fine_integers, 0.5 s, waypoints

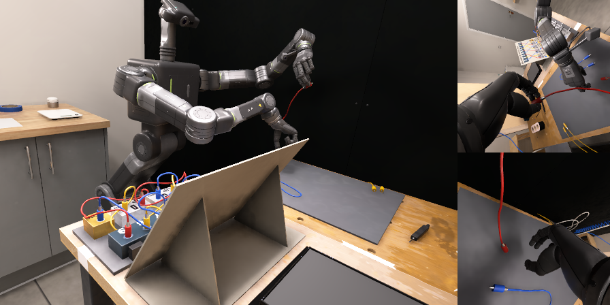R 524 132 956, 17 -10 -98, 67 74 4, 33, tips 15 23 125, 24 71 125, 6 71 125, -10 40 66, -21 39 59. L 553 197 1232, 52 -9 -85, 17 99 0, 9, tips 15 -33 125, 24 -57 125, 6 -57 125, -10 -43 56, -22 -42 51. Base. Camera 818 -945 1292, -43 84 -32, 87 48 8
52439,13245,95621,10720,27438,-421,3343,1476,2280,12458,2362,7103,12531,623,7142,12529,-960,4025,6625,-2143,3915,5935,55327,19700,123181,2193,25740,-664,909,1482,-3296,12514,2393,-5685,12533,644,-5725,12529,-1038,-4297,5579,-2186,-4202,5106,0,0,0

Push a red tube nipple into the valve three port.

49750,15433,92142,12166,26516,-52,3317,1489,2257,12460,2360,7107,12528,620,7101,12522,-961,4026,6639,-2115,3919,5904,55311,19727,123211,2191,25739,-664,0,1613,-4397,12216,2290,-5162,12366,582,-5281,12382,-1060,-4325,5541,-2144,-4198,5108,-17,3,0
